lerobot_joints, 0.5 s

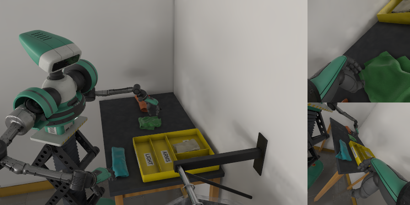R joints 52 85 -68 102 139 -60 -89, 381 -295 145, 3 26 -97, 14 96 26, 68, tips 15 5 125, 21 88 125, 4 89 126, -13 89 122, -27 89 109. L joints -27 33 36 107 39 -58 6, 341 545 36, 3 2 -100, -92 -39 -3, 30, tips 15 -24 124, 21 -69 125, 4 -69 125, -13 -70 121, -27 -72 109. Torso joints 346. Base. Camera 923 -1144 1069, -29 84 -47, 95 31 -3
{"right_j1.pos": 52.0, "right_j2.pos": 85.4, "right_j3.pos": -68.0, "right_j4.pos": 101.8, "right_j5.pos": 138.8, "right_j6.pos": -60.2, "right_j7.pos": -88.5, "right_grip.pos": 71, "right_thumb_x.pos": 14.6, "right_thumb_y.pos": 5.0, "right_thumb_z.pos": 124.5, "right_index_x.pos": 20.9, "right_index_y.pos": 87.9, "right_index_z.pos": 125.5, "right_middle_x.pos": 4.2, "right_middle_y.pos": 88.7, "right_middle_z.pos": 125.9, "right_ring_x.pos": -12.6, "right_ring_y.pos": 88.9, "right_ring_z.pos": 121.6, "right_little_x.pos": -27.3, "right_little_y.pos": 88.9, "right_little_z.pos": 109.3, "left_j1.pos": -27.1, "left_j2.pos": 33.3, "left_j3.pos": 36.2, "left_j4.pos": 107.5, "left_j5.pos": 39.0, "left_j6.pos": -57.8, "left_j7.pos": 5.6, "left_grip.pos": 31, "left_thumb_x.pos": 15.1, "left_thumb_y.pos": -24.2, "left_thumb_z.pos": 124.4, "left_index_x.pos": 21.0, "left_index_y.pos": -69.4, "left_index_z.pos": 125.2, "left_middle_x.pos": 3.7, "left_middle_y.pos": -69.0, "left_middle_z.pos": 125.4, "left_ring_x.pos": -12.5, "left_ring_y.pos": -70.2, "left_ring_z.pos": 121.4, "left_little_x.pos": -27.2, "left_little_y.pos": -71.8, "left_little_z.pos": 109.2, "t1.pos": 345.6, "forward.pos": 0.0, "left.pos": 0.0, "turn_left.pos": 0.0}

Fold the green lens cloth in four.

{"right_j1.pos": 52.0, "right_j2.pos": 85.4, "right_j3.pos": -68.0, "right_j4.pos": 101.8, "right_j5.pos": 138.8, "right_j6.pos": -60.2, "right_j7.pos": -88.5, "right_grip.pos": 71, "right_thumb_x.pos": 14.7, "right_thumb_y.pos": 4.9, "right_thumb_z.pos": 124.5, "right_index_x.pos": 20.9, "right_index_y.pos": 88.1, "right_index_z.pos": 125.5, "right_middle_x.pos": 4.2, "right_middle_y.pos": 88.9, "right_middle_z.pos": 125.9, "right_ring_x.pos": -12.6, "right_ring_y.pos": 88.2, "right_ring_z.pos": 121.6, "right_little_x.pos": -27.6, "right_little_y.pos": 90.7, "right_little_z.pos": 109.2, "left_j1.pos": -27.5, "left_j2.pos": 31.9, "left_j3.pos": 35.0, "left_j4.pos": 106.4, "left_j5.pos": 38.0, "left_j6.pos": -55.5, "left_j7.pos": 5.0, "left_grip.pos": 31, "left_thumb_x.pos": 15.0, "left_thumb_y.pos": -24.6, "left_thumb_z.pos": 124.5, "left_index_x.pos": 21.0, "left_index_y.pos": -69.5, "left_index_z.pos": 125.0, "left_middle_x.pos": 3.7, "left_middle_y.pos": -68.5, "left_middle_z.pos": 124.7, "left_ring_x.pos": -12.6, "left_ring_y.pos": -70.1, "left_ring_z.pos": 121.4, "left_little_x.pos": -27.2, "left_little_y.pos": -71.6, "left_little_z.pos": 109.2, "t1.pos": 345.6, "forward.pos": 0.0, "left.pos": 0.0, "turn_left.pos": 0.0}
